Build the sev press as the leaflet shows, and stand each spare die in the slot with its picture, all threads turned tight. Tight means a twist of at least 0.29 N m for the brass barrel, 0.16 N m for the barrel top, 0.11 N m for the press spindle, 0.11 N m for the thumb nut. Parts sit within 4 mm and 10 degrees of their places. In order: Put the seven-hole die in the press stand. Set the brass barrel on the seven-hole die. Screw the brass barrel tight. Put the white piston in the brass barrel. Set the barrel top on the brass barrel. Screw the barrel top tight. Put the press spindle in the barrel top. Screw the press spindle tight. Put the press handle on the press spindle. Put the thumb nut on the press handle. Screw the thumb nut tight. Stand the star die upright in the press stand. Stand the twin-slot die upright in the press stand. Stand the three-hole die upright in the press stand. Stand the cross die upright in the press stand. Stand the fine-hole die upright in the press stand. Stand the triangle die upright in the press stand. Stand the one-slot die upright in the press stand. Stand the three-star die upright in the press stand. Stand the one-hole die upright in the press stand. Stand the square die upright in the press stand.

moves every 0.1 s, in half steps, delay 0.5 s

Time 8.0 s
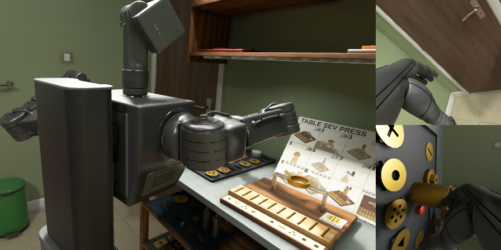C514 R548594531537571560415499553041t513502605i513576606m505537562r492534555l482533550e568535425 L396555553510594532472534410081t513510603i518411604m503410605r489410602l476412586e359558458

hold
hold
hold
R499496494
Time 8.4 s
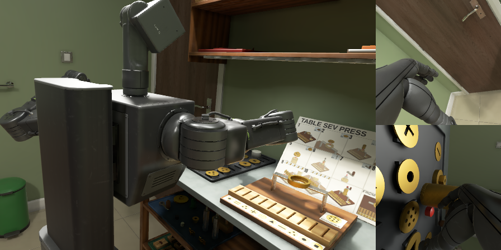C514 R548599531537571560416499553041t513502605i513576606m505537562r492534555l482533550e567541426 L396555553510594532472534410081t513510603i518411604m503410605r489410602l476412586e359558458

hold
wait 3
R500504496
R500514496
R500528498e496528502
